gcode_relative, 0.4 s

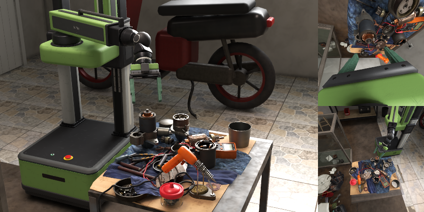R 414 606 754, 57 32 -75, -49 87 0, 92. Camera 1964 1340 1435, -85 -37 -38, -40 92 -2

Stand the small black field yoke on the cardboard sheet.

G91 G1 X0.3 Y0.2 Z-38.3 A-0.3 B0.6 C0.0 S92.5
